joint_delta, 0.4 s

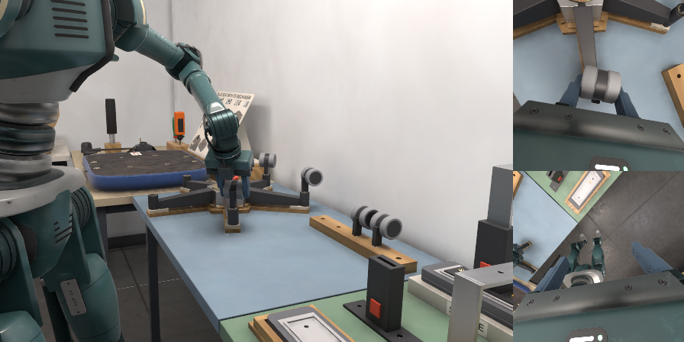R joints 151 46 -117 105 -47 99 -127, 358 -213 559, 0 0 -100, 0 -100 0, 110. L joints 44 72 -88 121 -144 87 -33, 293 403 101, 5 48 -88, 99 -10 0, 51. Torso joints 495. Base. Camera 500 -742 391, -13 97 -20, 99 13 1

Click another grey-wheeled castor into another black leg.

R501501500500500501499500 L503508504510506500496490 B500500500
